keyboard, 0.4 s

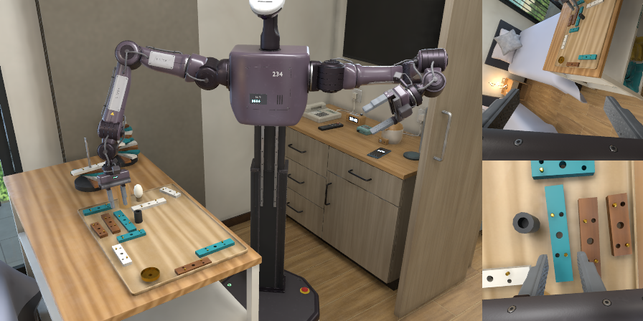R -467 877 1557, 13 97 -21, -84 0 -54, 37. L 395 478 1362, -86 50 -10, 39 77 51, 110. Base. Camera 951, 0 41 91, 100 0 0

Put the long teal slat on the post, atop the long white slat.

R> d8 f22 s4 q1
